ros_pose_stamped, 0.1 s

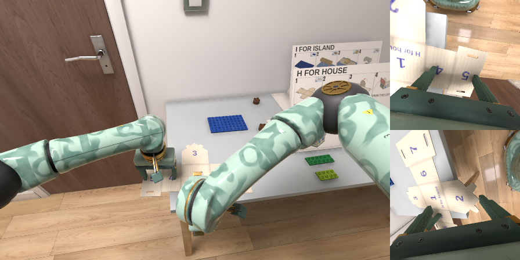R 393 -50 46, 42 -3 -91, -90 11 -42, 110. L 511 55 14, 1 1 -100, 12 99 1, 85. Base. Head -9 44. Camera 178 -12 537, 71 -11 -70, -15 -99 0
right_pose: {position: {x: 0.3935, y: -0.0501, z: 0.0460}, orientation: {x: -0.650, y: 0.729, z: -0.152, w: 0.149}}
right_gripper: {position: 0.1100}
left_pose: {position: {x: 0.5108, y: 0.0549, z: 0.0143}, orientation: {x: 0.058, y: 0.998, z: 0.006, w: 0.007}}
left_gripper: {position: 0.0849}
base: {forward: 0.0000, left: 0.0000, turn_left: 0.000}
head: {pan: -0.151, tilt: 0.776}

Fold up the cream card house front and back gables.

right_pose: {position: {x: 0.4109, y: -0.0517, z: 0.0766}, orientation: {x: -0.651, y: 0.730, z: -0.149, w: 0.146}}
left_pose: {position: {x: 0.5103, y: 0.0560, z: 0.0083}, orientation: {x: 0.059, y: 0.998, z: 0.013, w: 0.005}}
left_gripper: {position: 0.0850}
base: {forward: 0.0001, left: -0.0001, turn_left: 0.000}
head: {pan: -0.148, tilt: 0.776}
